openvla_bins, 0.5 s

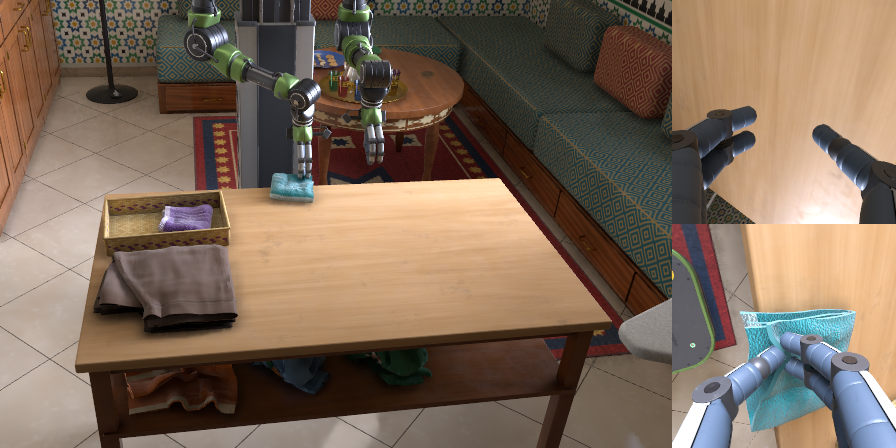R -97 -152 2154, 3 99 10, 19 10 -98, 0, tips 0 -8 147, 12 5 148, -12 6 148. L 103 -185 2040, 5 100 3, -19 -2 98, 47, tips 0 33 146, 12 -31 147, -12 -32 147. Base. Camera 1036, 5 -85 -52

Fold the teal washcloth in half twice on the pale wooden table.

125 127 136 95 130 122 0 128 128 128 128 128 128 128 128 128 128 128 128 128 128 128 96 128 128 128 128 128 128 128 128 128 128 128 128
